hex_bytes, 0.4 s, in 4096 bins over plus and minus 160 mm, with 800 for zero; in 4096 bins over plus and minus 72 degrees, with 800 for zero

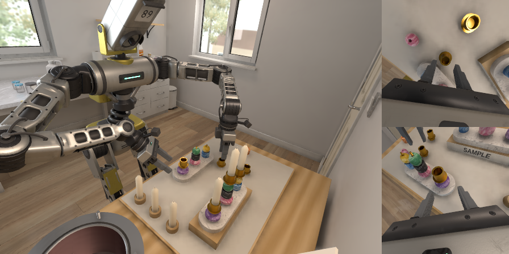R -50 475 583, 74 67 5, 7 0 -100, 59. L 170 469 669, 0 100 0, 1 0 -100, 42. Base. Camera 1372, 4 47 88, 100 -7 0

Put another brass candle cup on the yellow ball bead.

8077E785C86A85F7A476B8008008008008008009DF800800800
